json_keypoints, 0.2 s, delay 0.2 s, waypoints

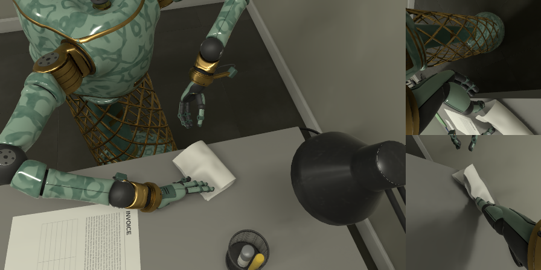R 400 -222 731, 17 2 -99, 54 83 11, 25, tips 47 87 62, 22 120 82, 4 130 85. L 320 -26 796, 52 -64 -57, 80 12 60, 21, tips 13 -22 104, 18 -56 105, 4 -56 105. Camera 602 -443 1505, -29 47 -84, 85 53 0
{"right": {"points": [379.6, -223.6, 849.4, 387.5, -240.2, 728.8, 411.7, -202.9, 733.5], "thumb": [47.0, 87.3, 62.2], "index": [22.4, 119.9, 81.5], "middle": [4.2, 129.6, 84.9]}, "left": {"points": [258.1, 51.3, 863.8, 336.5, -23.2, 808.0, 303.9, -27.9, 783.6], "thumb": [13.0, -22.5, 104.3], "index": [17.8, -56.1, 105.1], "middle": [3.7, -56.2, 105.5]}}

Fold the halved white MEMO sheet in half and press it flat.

{"right": {"points": [376.8, -249.6, 845.7, 385.6, -263.3, 725.9, 403.9, -239.4, 728.3], "thumb": [46.3, 87.3, 62.2], "index": [22.5, 112.5, 88.3], "middle": [3.3, 126.6, 88.0]}, "left": {"points": [263.8, 27.7, 903.4, 341.9, -4.2, 815.6, 311.2, -30.1, 807.3], "thumb": [13.3, -22.1, 104.5], "index": [17.8, -56.0, 105.1], "middle": [4.0, -56.6, 105.7]}}
